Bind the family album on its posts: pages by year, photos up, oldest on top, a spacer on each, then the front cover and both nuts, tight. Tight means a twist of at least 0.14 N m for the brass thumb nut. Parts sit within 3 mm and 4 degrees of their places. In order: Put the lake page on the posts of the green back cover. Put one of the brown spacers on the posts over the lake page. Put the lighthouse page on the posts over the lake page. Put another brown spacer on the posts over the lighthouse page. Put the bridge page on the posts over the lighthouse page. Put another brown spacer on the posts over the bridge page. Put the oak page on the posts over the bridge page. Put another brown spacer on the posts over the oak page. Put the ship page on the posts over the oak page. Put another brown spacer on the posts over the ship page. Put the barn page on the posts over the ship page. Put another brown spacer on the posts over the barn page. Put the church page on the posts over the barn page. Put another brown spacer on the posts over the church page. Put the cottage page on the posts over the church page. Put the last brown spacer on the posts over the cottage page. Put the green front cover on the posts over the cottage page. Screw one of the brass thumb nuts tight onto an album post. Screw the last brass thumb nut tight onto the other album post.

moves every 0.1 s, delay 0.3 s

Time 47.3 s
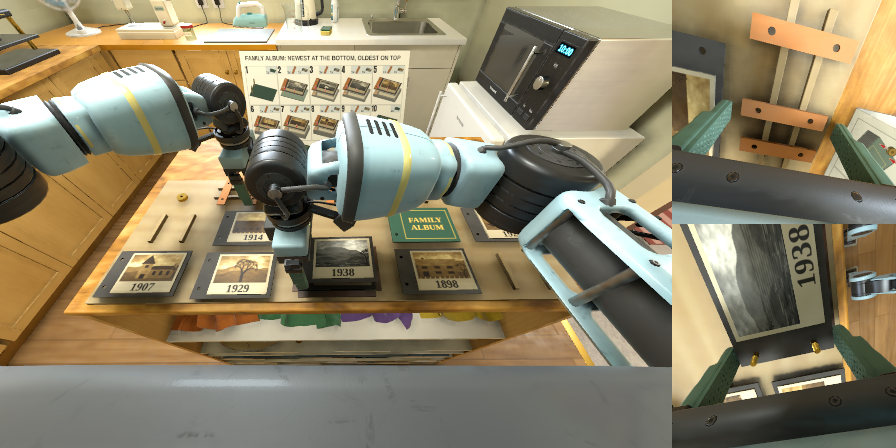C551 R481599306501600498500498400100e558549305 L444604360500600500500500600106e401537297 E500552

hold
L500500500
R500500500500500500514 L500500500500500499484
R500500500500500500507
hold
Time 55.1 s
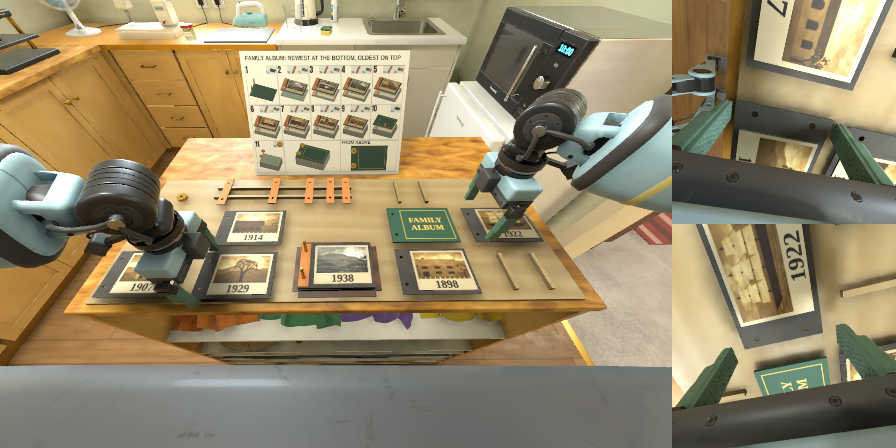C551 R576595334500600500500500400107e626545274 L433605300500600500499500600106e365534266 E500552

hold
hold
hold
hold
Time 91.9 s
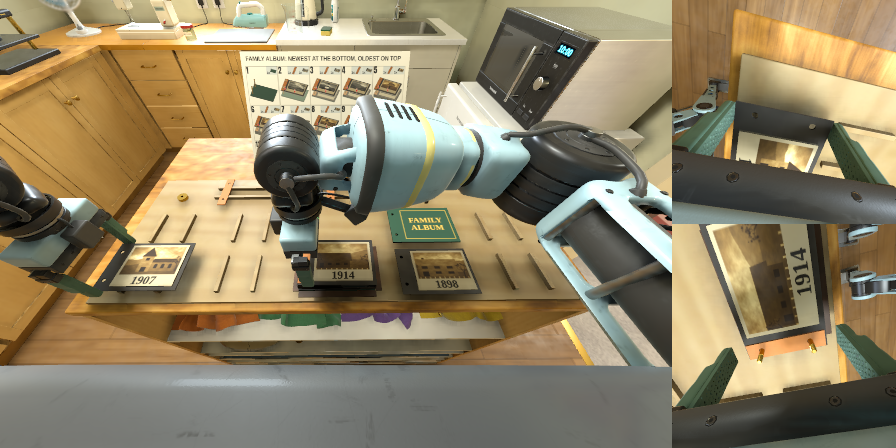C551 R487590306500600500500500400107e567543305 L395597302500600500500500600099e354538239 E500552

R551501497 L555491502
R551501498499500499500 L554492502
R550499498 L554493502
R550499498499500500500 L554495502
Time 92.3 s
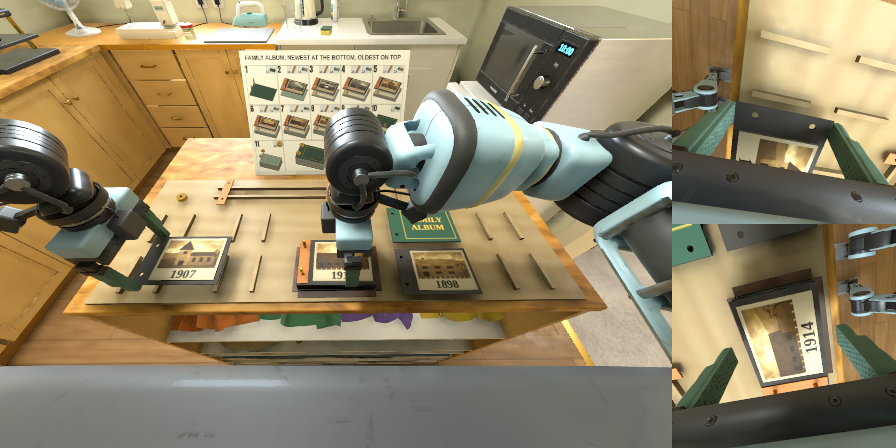C551 R511590305499600501500501400107e588543300 L421592303500600500499500600099e360529256 E500552

R550500498 L554497502
R548500497 L555499503e542487541
R540500498 L555500502e546486538
R529500499 L555499502
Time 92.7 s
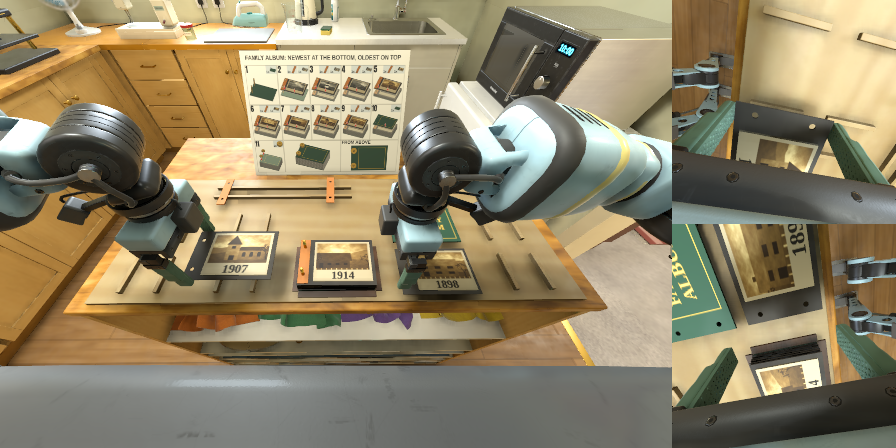C551 R530590305499600501500501400107e609544290 L442590303500600500500500600099e374524275 E500552

R514500499 L554500502
R504499500 L552500502500501500500
L543500502
L532499502
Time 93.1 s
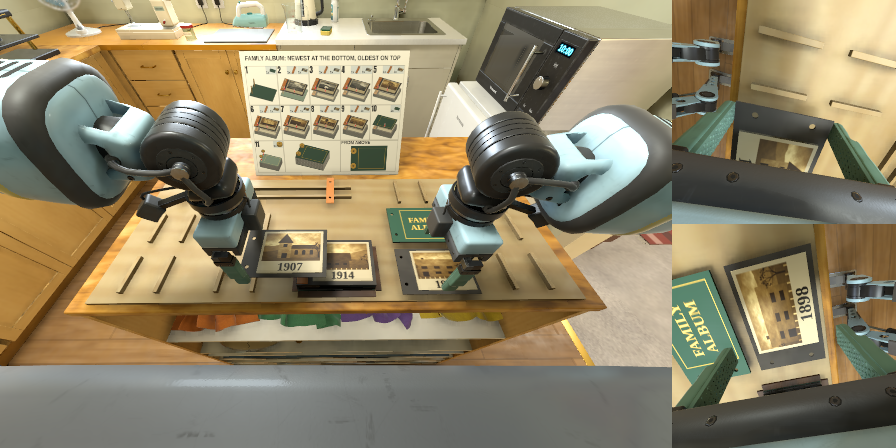C551 R545590304500600501500501400107e619544281 L465590304500600500500500600099e394520290 E500552

L517500501
L505500500
hold
hold
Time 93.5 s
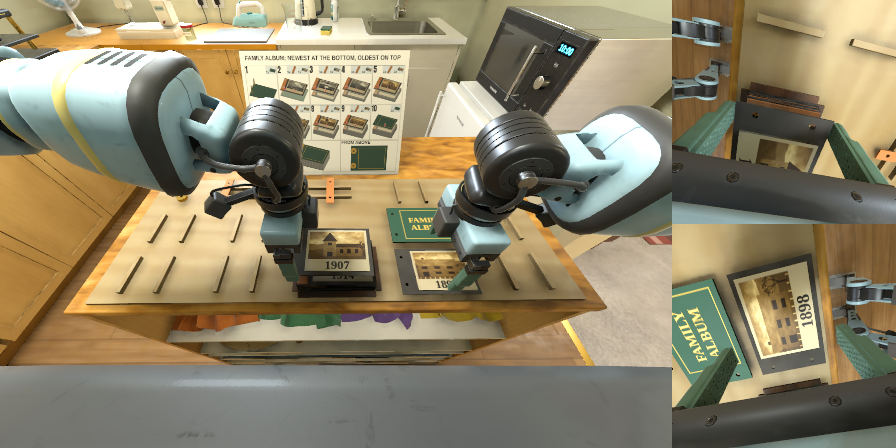C551 R546590304500600501500501400107e619544281 L482590305499600500500500600099e408519297 E500552

hold
hold
L500506500
L500511500e500502501
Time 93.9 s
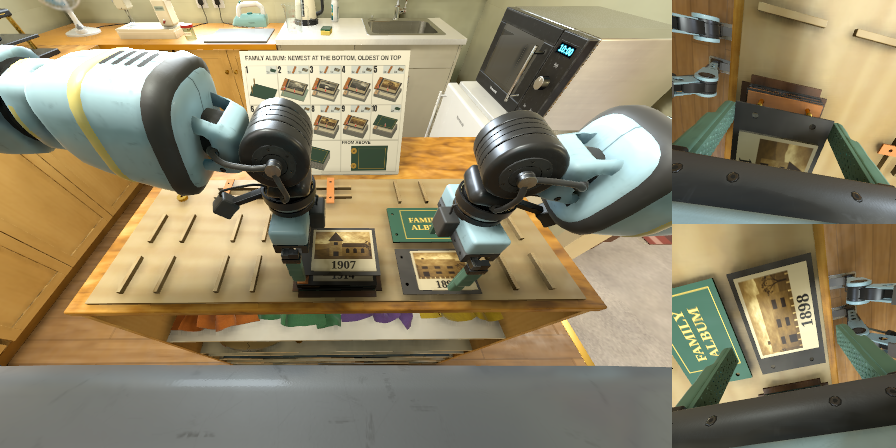C551 R546590304500600501500501400107e620544281 L483590305499600500500500600099e408519297 E500552

L500511500
L500508500
L500505500
hold
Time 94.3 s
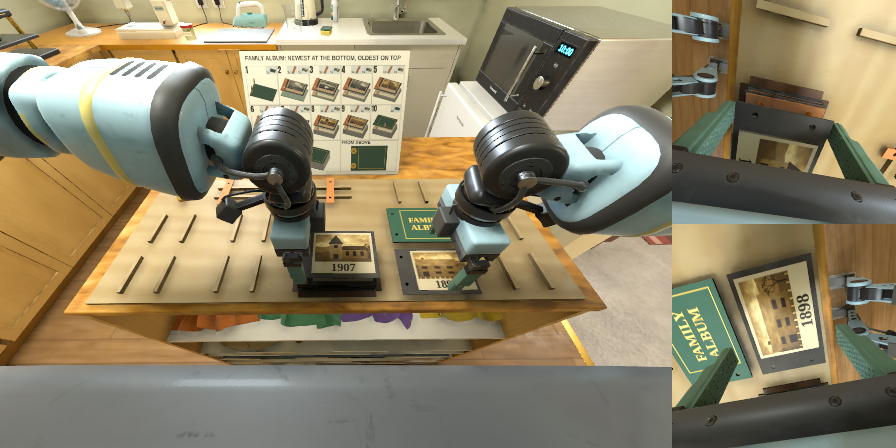C551 R546590304500600501500501400107e620544281 L483593305499600500500500600099e408520297 E500552

hold
L500505500
L500511500
L500512500
L500509500
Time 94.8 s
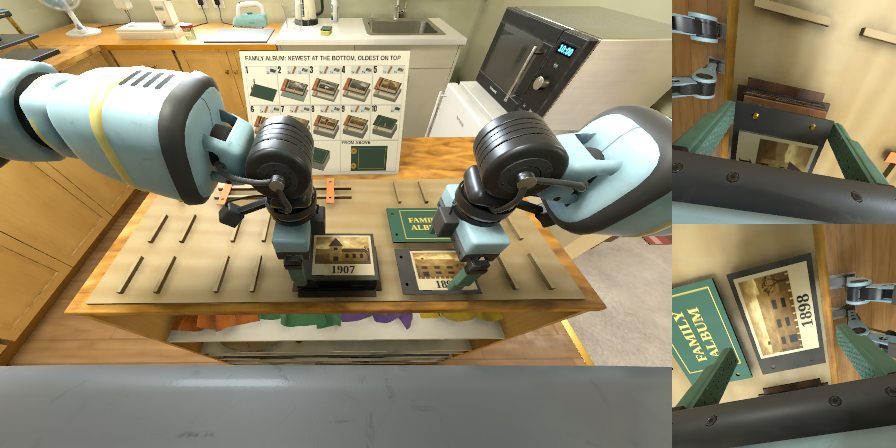C551 R546590304500600501500501400107e620544281 L483595305499600500500500600099e408522298 E500552

L500506500
L500503500500500500514
L500501500500500500507
hold
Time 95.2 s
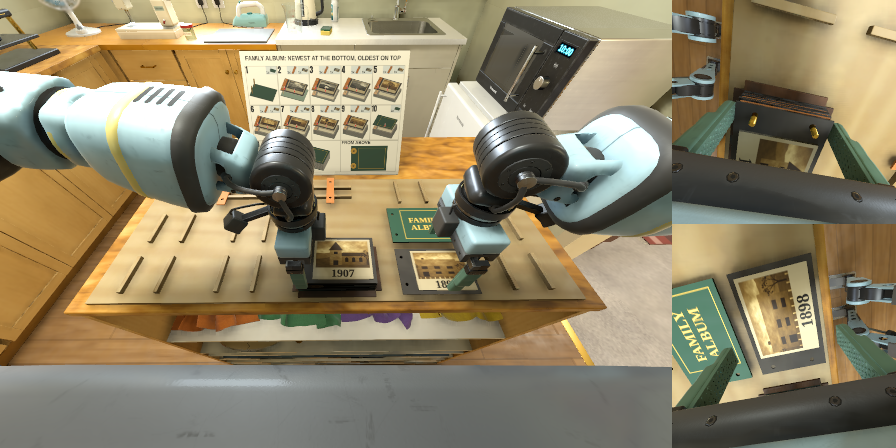C551 R546590304500600501500501400107e620544281 L483599305499600500500500600099e409524298 E500552

hold
hold
hold
L500489502
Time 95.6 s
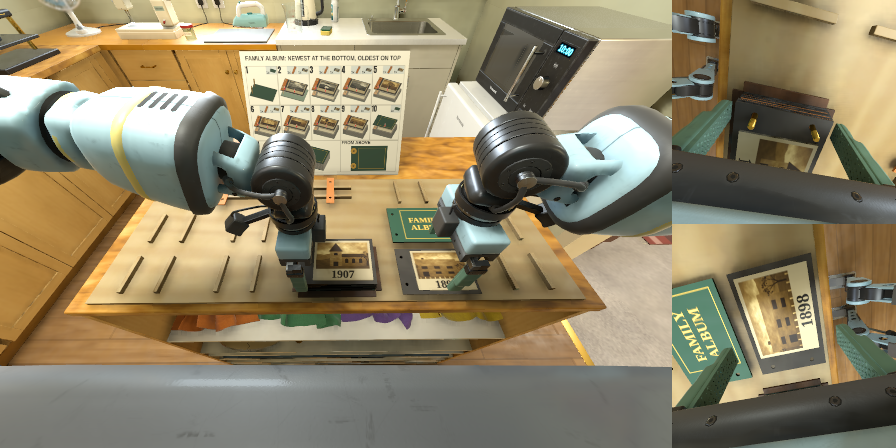C551 R546590304500600501500501400107e620544281 L483600305500600500500500600106e409524298 E500552

L501479505
L502478512
L504483520
L507490533
L510496544e517503506
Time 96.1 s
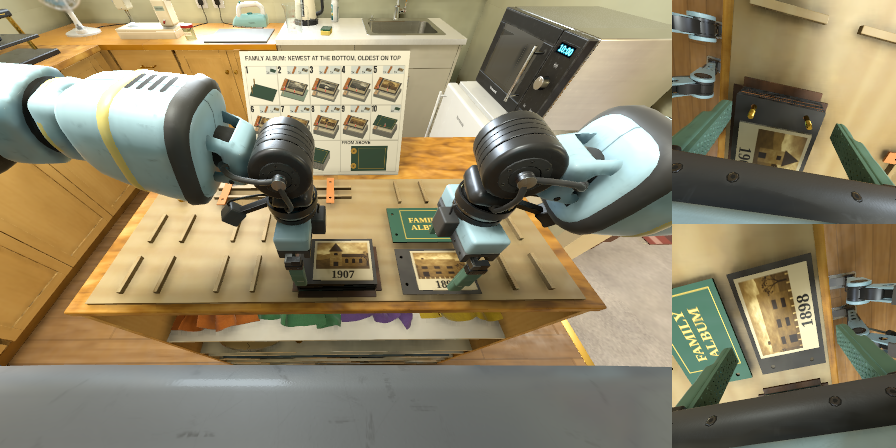C551 R546590304500600501500501400107e620544281 L483593308500600500500500600106e408521298 E500552

L511501550e521504507
L511503552
L511506553
L511509552501499499500
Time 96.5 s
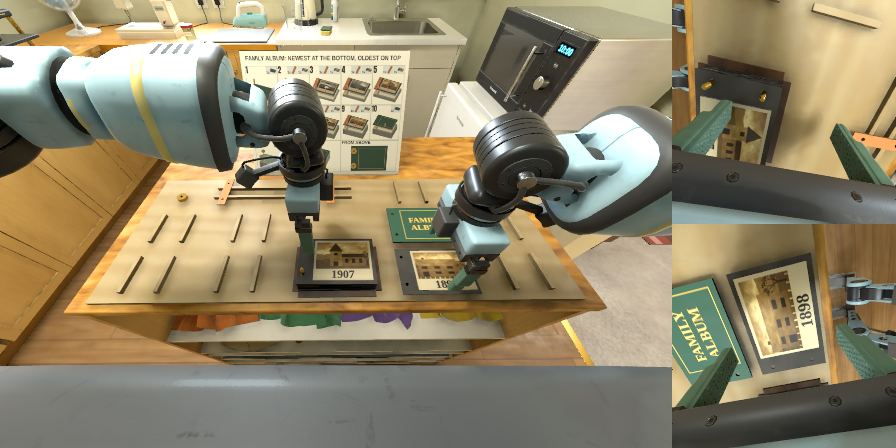C551 R546590304500600501500501400107e620544281 L487591325499600499500501600106e415522300 E500552

L510511550
L510512548
L509511541
L507508531
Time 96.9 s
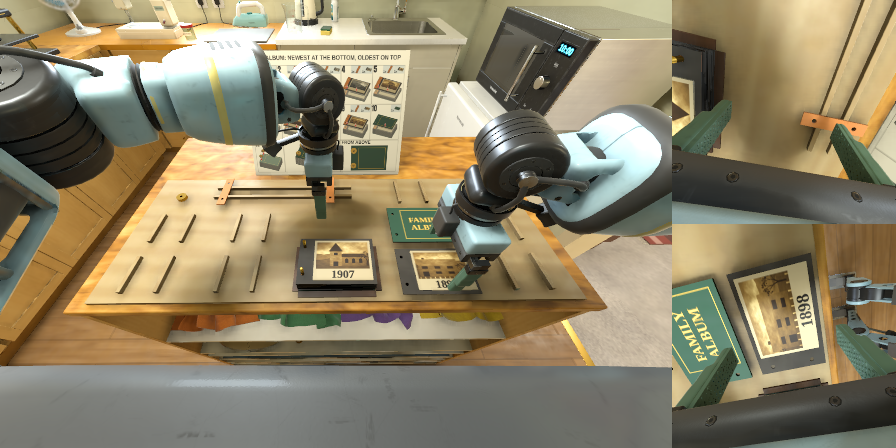C551 R546589304500600501500501400107e620544281 L491594347500600499499501600106e429529303 E500552

L504505518
L501502507
hold
hold
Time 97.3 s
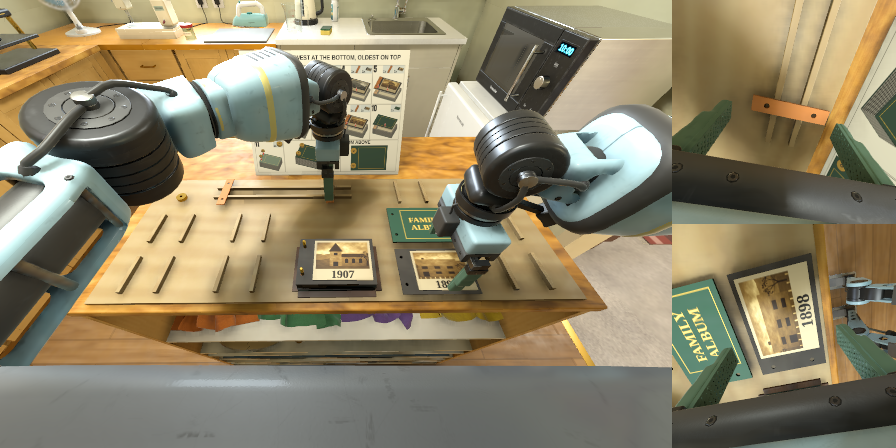C551 R546590304500600501500501400107e619544281 L494598361500600499499501600106e442535304 E500552

L500510501
L500519502
L500520501
L499514501
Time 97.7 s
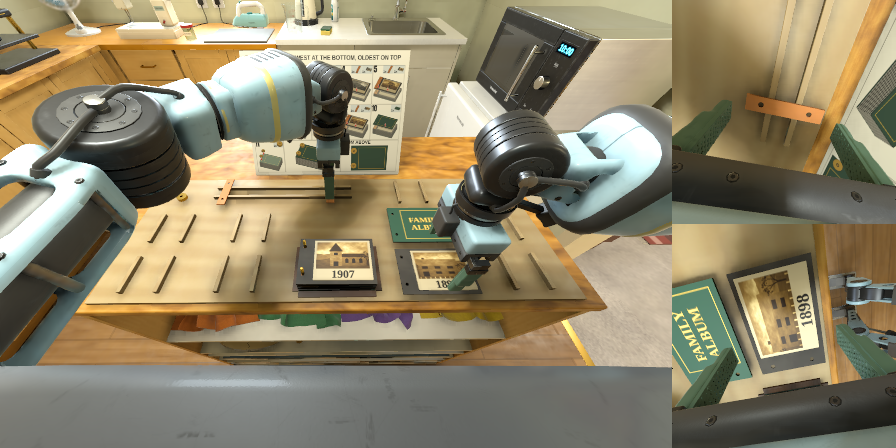C551 R546590304500600501500501400107e620544281 L494599361500600500499500600106e443536304 E500552

L500508500
hold
L500500500
L499500500500500500484
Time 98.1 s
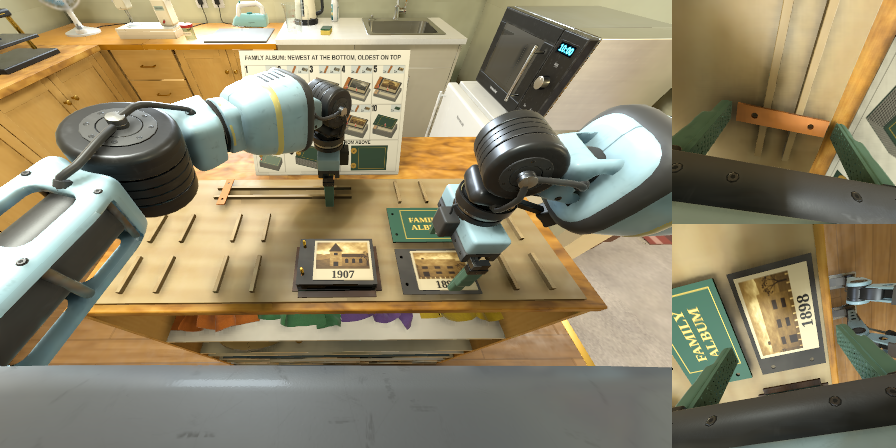C551 R546590304500600501500501400107e620544281 L494606362500600500499500600106e443539304 E500552

hold
L500500500
hold
hold
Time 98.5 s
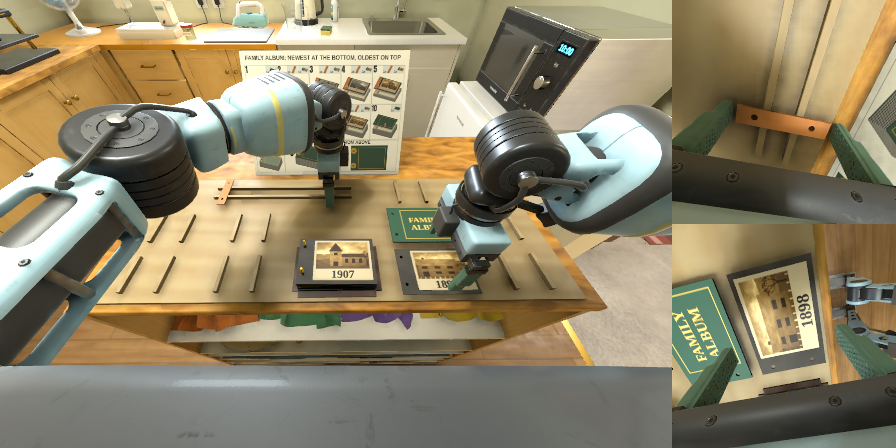C551 R546590304500600501500501400107e620544281 L494606362500600500499500600095e443539304 E500552

L500500500500500500494
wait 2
L500490499
L499481495
L497478486
L495480475
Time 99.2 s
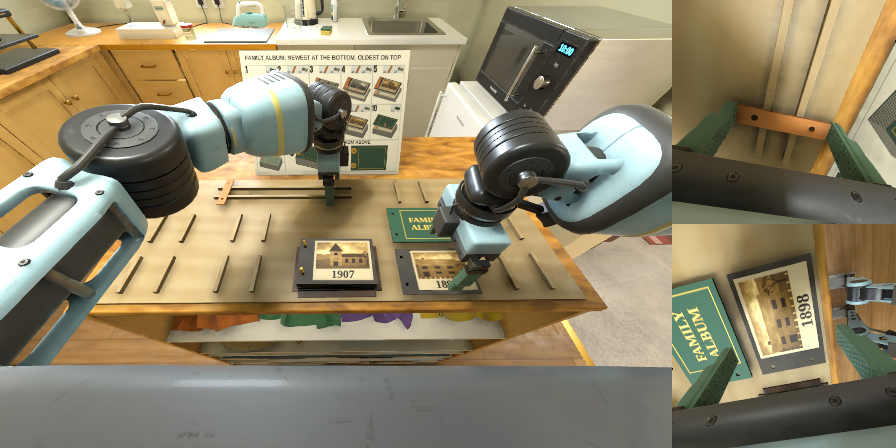C551 R546590304500600501500501400107e620544281 L494604361500600500499500600095e443538304 E500552

L492482464e464478497
L490483456e462477495
L489486451e464478493
L489490448e466485492
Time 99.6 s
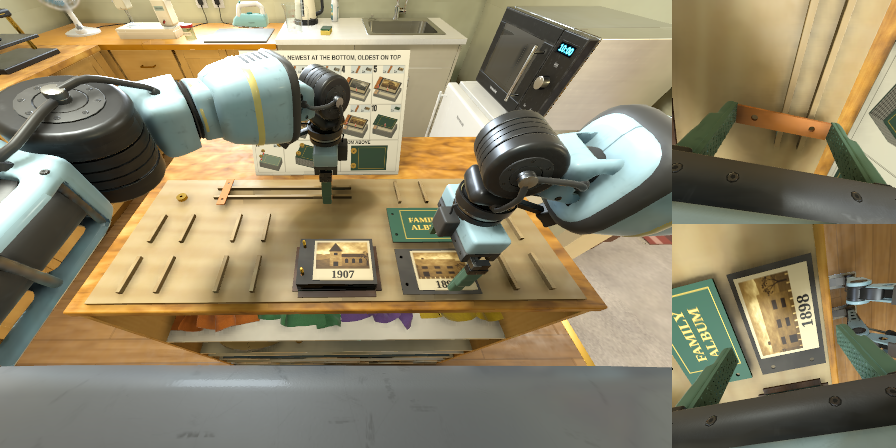C551 R546590304500600501500501400107e620544281 L492596352500600501500499600095e431530304 E500552

L489492448e469485491
L489495448499501500500e474489491
L489498448e476491491
L489499449
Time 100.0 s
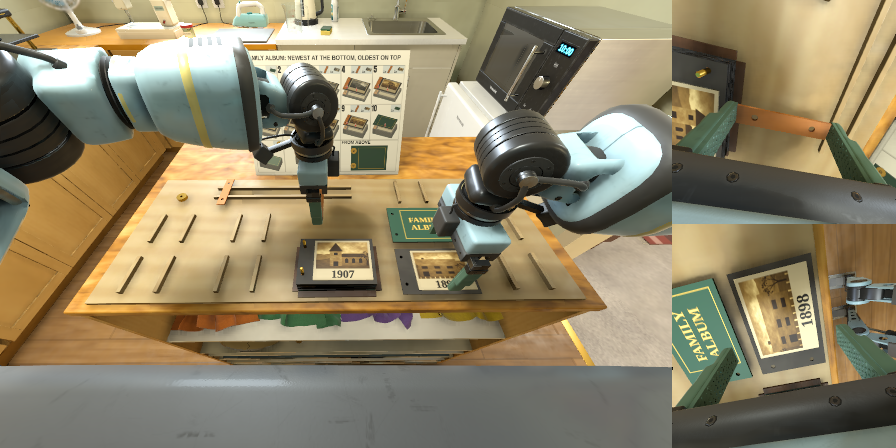C551 R546590304500600501500501400107e620544281 L487590330500600501500499600095e417522300 E500552

L491501458
L493501470
L497501484
L499500495
